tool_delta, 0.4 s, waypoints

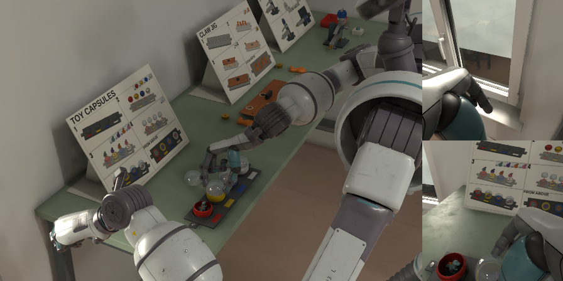R 8 1053 1464, -24 88 -42, -88 0 48, 30, tips 22 23 153, 22 90 155, 9 56 78. L -321 977 1123, -11 87 48, 97 -1 23, 40, tips 22 -17 153, 22 -99 155, 8 -54 92. Camera 1113, 0 53 85, 100 1 0

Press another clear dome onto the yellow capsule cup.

R493500512500500500486t501517497i502484497m500499501 L500500500500500500499t500500500i500500500m500500499
